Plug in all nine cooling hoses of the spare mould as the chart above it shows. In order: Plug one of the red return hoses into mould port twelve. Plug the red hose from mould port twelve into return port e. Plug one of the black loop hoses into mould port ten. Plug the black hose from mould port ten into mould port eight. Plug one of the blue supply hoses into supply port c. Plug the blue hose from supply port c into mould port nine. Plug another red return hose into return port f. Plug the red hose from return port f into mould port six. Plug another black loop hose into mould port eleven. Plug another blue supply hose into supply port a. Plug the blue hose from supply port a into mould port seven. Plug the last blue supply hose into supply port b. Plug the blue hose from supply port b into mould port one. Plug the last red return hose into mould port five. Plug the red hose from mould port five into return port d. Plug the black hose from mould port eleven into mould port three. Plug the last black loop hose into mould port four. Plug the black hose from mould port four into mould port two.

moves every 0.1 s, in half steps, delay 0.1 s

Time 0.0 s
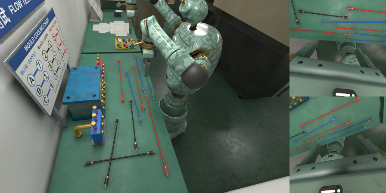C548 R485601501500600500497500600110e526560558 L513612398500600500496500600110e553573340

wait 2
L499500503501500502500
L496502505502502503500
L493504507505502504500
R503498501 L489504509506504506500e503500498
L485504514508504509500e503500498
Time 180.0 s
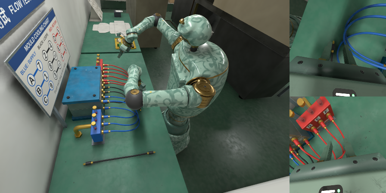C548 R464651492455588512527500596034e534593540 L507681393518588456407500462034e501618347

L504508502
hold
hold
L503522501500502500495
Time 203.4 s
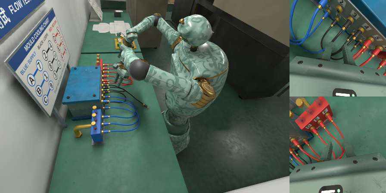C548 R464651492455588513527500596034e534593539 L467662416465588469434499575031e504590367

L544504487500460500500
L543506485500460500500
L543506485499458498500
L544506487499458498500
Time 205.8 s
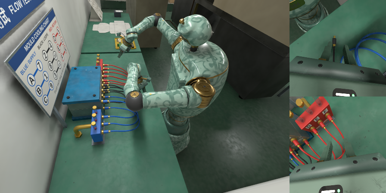C548 R464651492455588513527500596034e534593540 L516677401537588472440500420034e502621345

L520530495500466500500e516554469
L517524497500474500500
L511514498500486500500
hold
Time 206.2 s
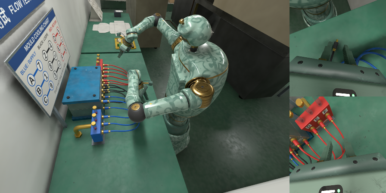C548 R464651492455588513527500596034e534593540 L521684400543588482462500408034e505631338

hold
L500498500500500500500
L500500500
L500508500502506503500
L500518500504514510500
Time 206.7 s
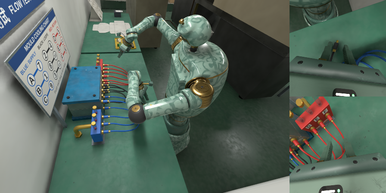C548 R464651492455588513527500596034e534593540 L521685400544588483464500407034e505632338

L499528503507522515500
L499532503508526516500
L499532503508522514500
L498532501506516510500
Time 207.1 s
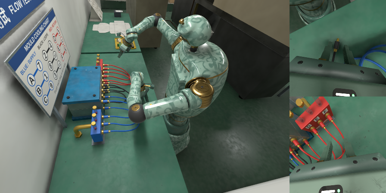C548 R464651492455588513527500596034e534593540 L521690400534592481451500413034e505633339

L500532500
L500530500
L500518500
L500506500
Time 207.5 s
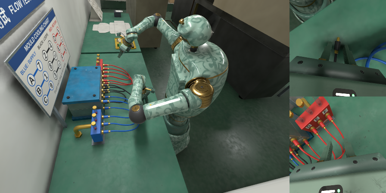C548 R464651492455588513527500596034e534593540 L521697400528594481445500417034e506635339

hold
L503500501500500500466
hold
hold
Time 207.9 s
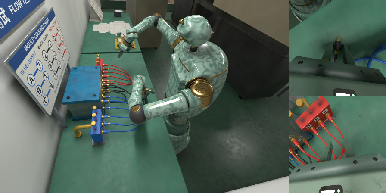C548 R464651492455588513527500596034e534593540 L521698401528594481445500417017e506636339

hold
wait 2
L500486500500510500500
L500472500499520498500
L500460500496530498500
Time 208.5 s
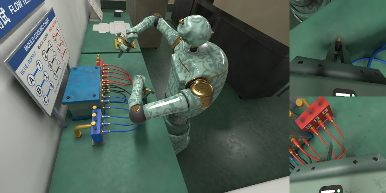C548 R464651492455588513527500596034e534593540 L521697401528594481443500418017e506635340

L502452499496536498500
L502448499498538497500
L501448497498538497500
L497450499496538498500
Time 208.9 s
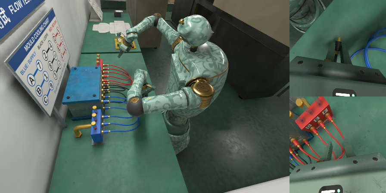C548 R464651492455588513527500596034e534593540 L521687401524593473425500434017e502625344

L491452501496540498500
L484456501496540498500
L477458500494538499500
L471462499494538499500
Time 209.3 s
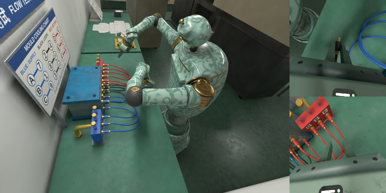C548 R464651492455588513527500596034e534593540 L519678401516592465409500458017e501613349

L465464501497538499500
L463466502497538499500e504454514
L461468501496538500500e505458516
L461472501496540500500
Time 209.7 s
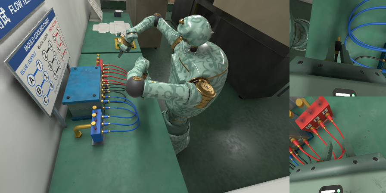C548 R464651492455588513527500596034e534593540 L511670401507591459401500485017e501602354

L460474499496540500500
L458478498497538502500
L457482499497538502500
L454484498497538502500
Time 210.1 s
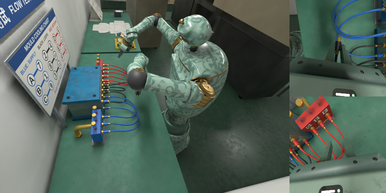C548 R464651492455588513527500596034e534593540 L503665400494590456401500513017e503593356

L454486498497540502500
L453490496497540502500
L453494496497538502500
L450496496497538502500
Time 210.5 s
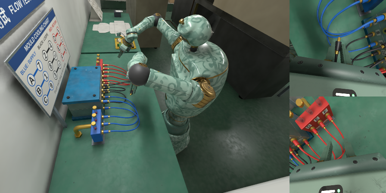C548 R464651492455588513527500596034e534593540 L493662400481588457409500541017e504587356

L450498496497540502500
L450498496498540504500
L450498496498538504500
L449498494498538504500
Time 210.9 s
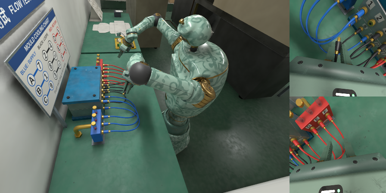C548 R464651492455588513527500596034e534593540 L482662399468587462424500565017e505585354

L449498494498538504500
L450500496498540504500
L453504496498540504500
L457512496500538504500e497520464
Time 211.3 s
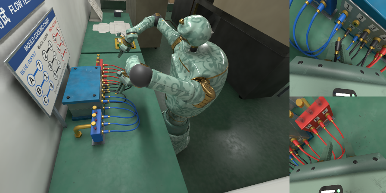C548 R464651492455588513527500596034e534593540 L471662398457585471445501584017e506584349

L461520498500538504500e495522465
L467528497500536504500e498524466
L471528499500532504500
L473520498499522503500
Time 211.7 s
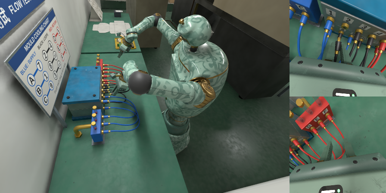C548 R463651492455588513527500596034e534593540 L463666397448584484470500595017e505588343

L471510495498512501500
L481504495500504500500
hold
L500498500
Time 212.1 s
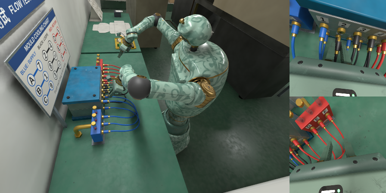C548 R463651492455588513527500596034e534593539 L457669397446583489481501598017e505591340

hold
L498498501
L490498499500502500500
L483496499
